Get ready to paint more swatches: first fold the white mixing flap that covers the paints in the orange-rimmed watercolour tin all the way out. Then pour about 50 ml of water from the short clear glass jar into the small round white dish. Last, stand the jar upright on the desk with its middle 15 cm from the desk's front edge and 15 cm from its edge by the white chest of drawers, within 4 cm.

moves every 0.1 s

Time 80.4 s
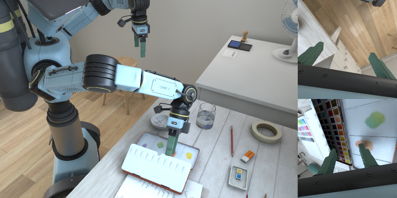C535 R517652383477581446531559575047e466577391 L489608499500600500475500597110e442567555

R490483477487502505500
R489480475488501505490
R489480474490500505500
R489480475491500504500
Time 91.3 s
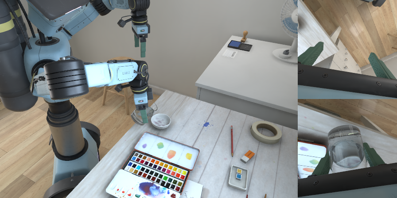C535 R496650433512599500497500600071e448572375 L490609499500600500475500597110e442567555

R498503500500500508500
hold
hold
hold
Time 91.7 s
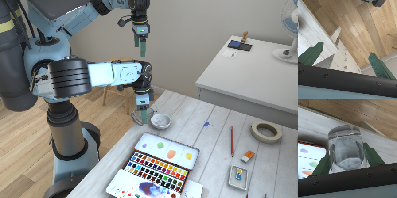C535 R495651433508600500497500600071e450572376 L490608499500600500475500597110e442567555

hold
hold
hold
hold
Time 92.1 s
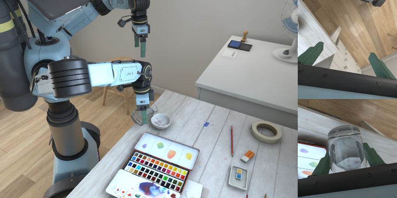C535 R495651433508600500497500600071e449572376 L490608499500600500475500597110e442567555

hold
hold
hold
R500502500500500506500
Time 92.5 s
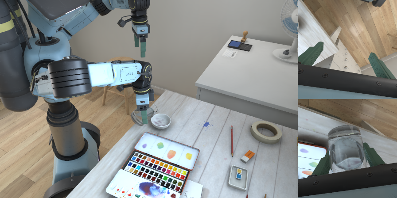C535 R495651433507600500497500600071e449572376 L490608499500600500475500597110e442567555

R500504500500500512500
R500504501499500514500
R498502500499500514500
R497501500500500513500
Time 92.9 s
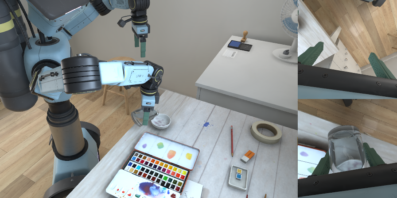C535 R495653433486599500497500600071e455572381 L490608499500600500475500597110e442567555

R498501500500500512500
R499501500499500510500
R499500500499500507500
R499500500500500504500
